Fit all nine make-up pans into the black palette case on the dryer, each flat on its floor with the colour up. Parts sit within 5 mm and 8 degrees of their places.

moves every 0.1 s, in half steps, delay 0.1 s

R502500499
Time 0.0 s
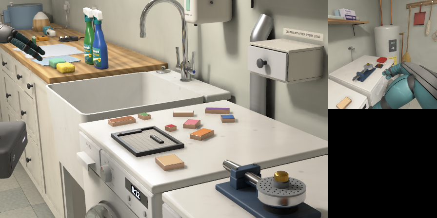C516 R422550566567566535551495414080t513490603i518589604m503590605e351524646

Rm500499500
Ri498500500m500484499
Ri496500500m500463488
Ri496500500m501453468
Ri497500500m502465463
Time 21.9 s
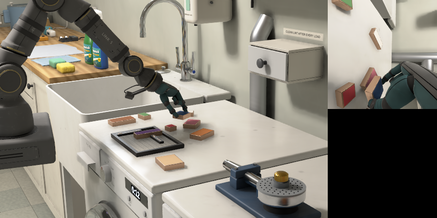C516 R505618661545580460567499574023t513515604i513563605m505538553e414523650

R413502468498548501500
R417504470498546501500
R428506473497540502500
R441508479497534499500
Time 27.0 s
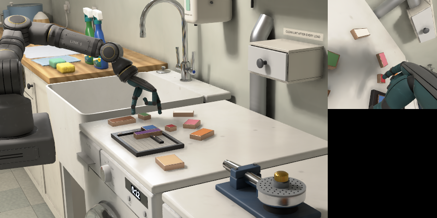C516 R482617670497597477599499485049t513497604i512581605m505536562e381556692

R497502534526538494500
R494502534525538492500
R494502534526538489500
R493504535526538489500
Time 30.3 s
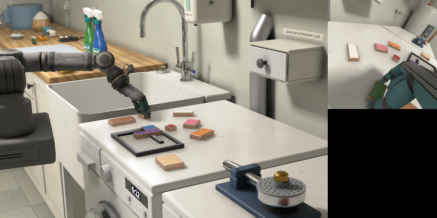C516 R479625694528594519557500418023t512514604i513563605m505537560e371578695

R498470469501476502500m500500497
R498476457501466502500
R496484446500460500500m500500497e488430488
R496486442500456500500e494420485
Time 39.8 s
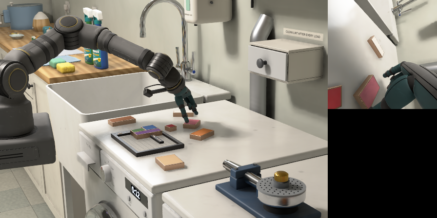C516 R518622667534593486538499592056t512493604i513586605m505536562e426552675

Re510432424
R500498500e509444422
Re509454422
Re510464424
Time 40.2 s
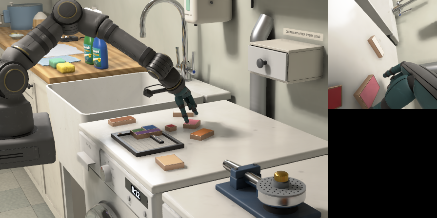C516 R518622667534593486538500592056t512493604i513586605m505536562e428539662

Re512472426
Re511478428
Re510484431
Re509490434
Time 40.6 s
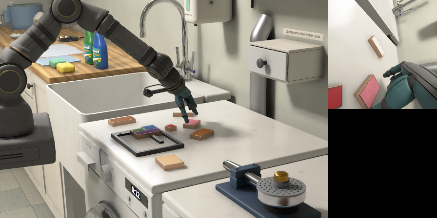C516 R518622667534593486538500592056t512493604i513586605m505536562e430533646

Re509494437
Re510498438
Re509502441
R500498500e508504444
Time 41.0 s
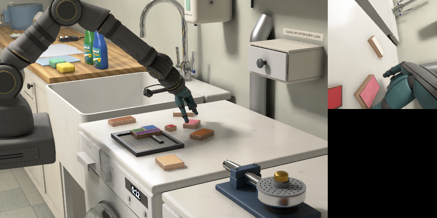C516 R518622667534593486538500592056t512493604i513586605m505536562e431533638

Re507508449
R500500500t500504501i499496501e507510454
R500512500t500510501i499491501e512514465
R499526498500498500500t500514500i500487500e515518475
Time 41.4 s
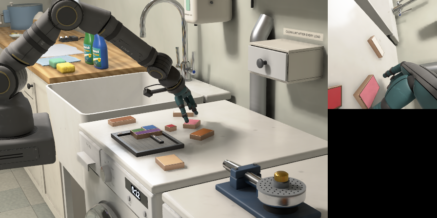C516 R518622667534593486538500592055t512493604i513585605m505536562e433534629

R499528498t500512500e513516487
R499520498t500509500i500492500e509512492
Ri500496500e503504498
Rt501509500i501492500m500500498
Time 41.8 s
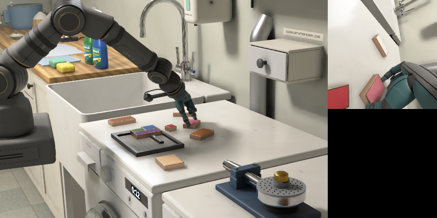C516 R518626667534593486537500593035t512507605i513572605m505536562e435536625

Rt501512499i501488499m500500497
R500500500
R500494500m500500497
R499484498
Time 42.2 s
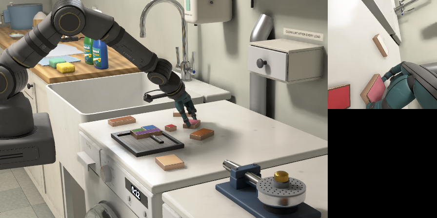C516 R518626667534593486537500593033t512508605i513571605m505537559e435536625

R491472493500496500500m500500497
R477462486500490500500
R453464472500478500500
R432470459500468500500m500500498
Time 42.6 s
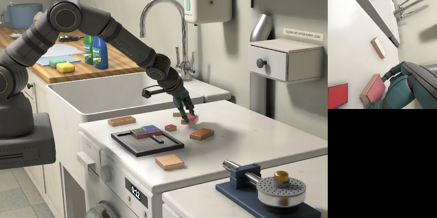C516 R514621665535593488532500595033t513508605i513571605m505537556e431532623

R415480448500460500500
R408484443500456500500
R404488441500454500500m500501498
R402490442501454502500
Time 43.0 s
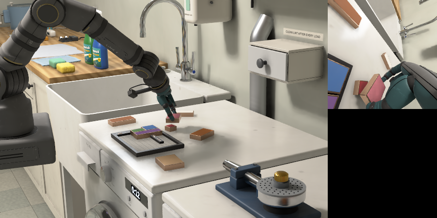C516 R501618657537593496512500599033t513508605i513571605m505537555e424528615

R401494440499454503500
R402496442499454503500
R404500441501454502500
R408504443501454502500
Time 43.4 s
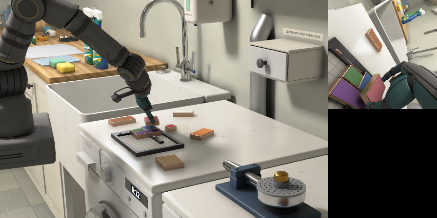C516 R484617648537593505485500599033t513508605i513571605m505538553e415524609

R418506449501460502500
R430508458498466501500
R450512471498476501500
R468514482498484501500
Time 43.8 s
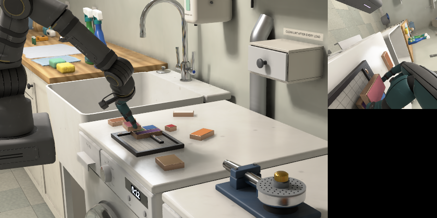C516 R470618639535593514463500593033t513508605i513571605m505538553e408522607

R485510490501492502500
hold
hold
hold
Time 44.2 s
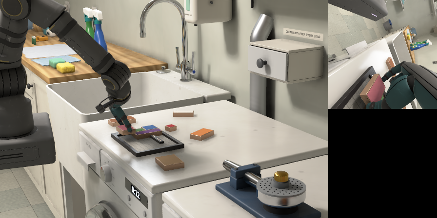C516 R467619638533593516458500591033t513508605i513571605m505538553e408522606

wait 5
R503500501
R504502500500498500500
hold
R503506498
R502510499
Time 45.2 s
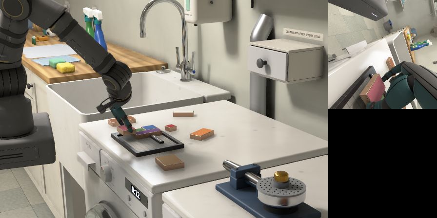C516 R468620638533593516457500590033t513508605i513571605m505538553e408523605

R502512499
R500512500
R500512500
R500512500
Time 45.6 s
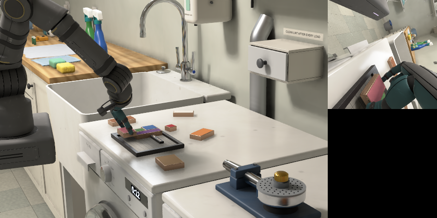C516 R468622637533593516457500590033t513508605i513571605m505538553e409524604

R500514500
R500510500
R499506503
hold
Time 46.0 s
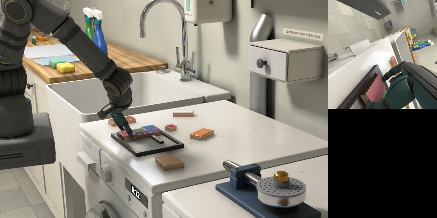C516 R468624638533593516457500590033t513508605i513571605m505538553e410525603

hold
hold
hold
R500502500t500506500i501494500
Rt500501500i500499500
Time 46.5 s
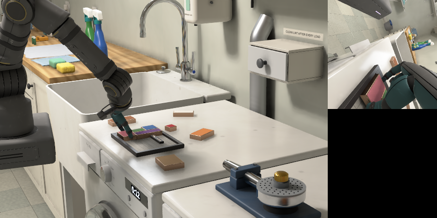C516 R468624638533593516457500590033t513508605i513571605m505538553e411525603

Rt500499500i500501500
Rt500499500i500501500
R501492502t500498500i500502500
R499482503t500497500i500503500
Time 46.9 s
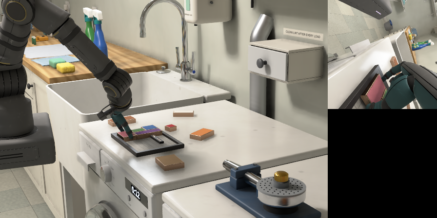C516 R468625638533593516457500590036t513506605i513573605m505538553e411525603

R498468513t500492500i500508500m500499503
R496460528500498500500t500492500m500500505
R492464561499498503500m500500505
R487476592m500500505
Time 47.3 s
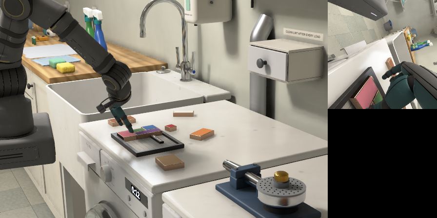C516 R467619641533593516457500590047t512499605i513580605m505537557e408523606

R484490617499498505500m500499504
R483500627m500500503
R482506630498496504500m500500502
R482510625498498504500
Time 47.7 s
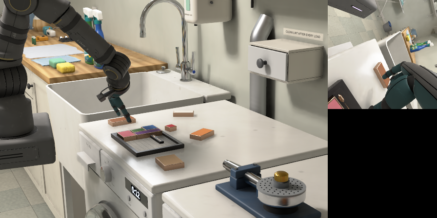C516 R464618661530594515456500590049t512497605i513581605m505537561e409520612

R484516610
R486518590499498503500
R492520561
R496518537
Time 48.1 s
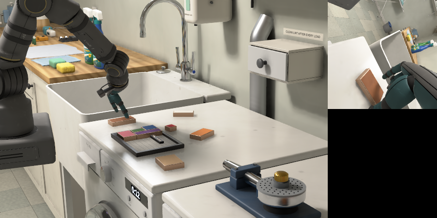C516 R461621680528595514454500589049t512497605i513581605m505537562e416522617

R499512517
hold
R500502500
hold
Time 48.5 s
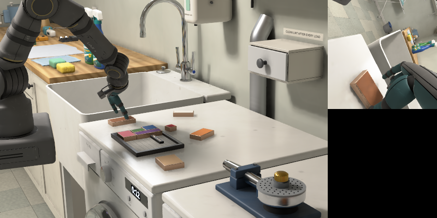C516 R461622683528595514454500589049t512497605i513581605m505537562e418523617

hold
R501516497t500503500i500497500
R501530497501502502500t500508500i500491500
R501530497t500511500i500488500
